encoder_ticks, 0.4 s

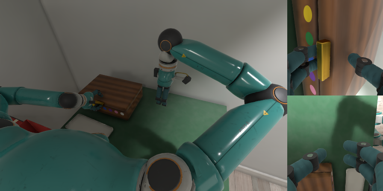R joints 102 69 -50 118 -70 107 84, 394 -180 1073, 0 0 -100, -99 14 0, 24, tips 0 -21 146, 12 20 146, -12 20 147. L joints 63 75 -60 140 -155 74 82, 481 201 893, 73 -9 -68, 67 -9 74, 38, tips 0 28 145, 12 -28 147, -12 -28 147. Torso joints 441. Base. Camera -30 -217 1479, 71 21 -68, 26 -97 -3
3208,2838,1478,3390,1249,3264,3008,24,0,-21,146,12,20,146,-12,20,147,2766,2898,1366,3643,280,2888,2979,38,0,28,145,12,-28,147,-12,-28,147,441,0,0,2048

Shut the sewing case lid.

3206,2837,1477,3390,1248,3263,3007,24,0,-21,146,12,20,147,-12,20,147,2756,2892,1354,3635,259,2881,2983,37,0,28,145,12,-26,147,-12,-26,147,441,0,0,2048
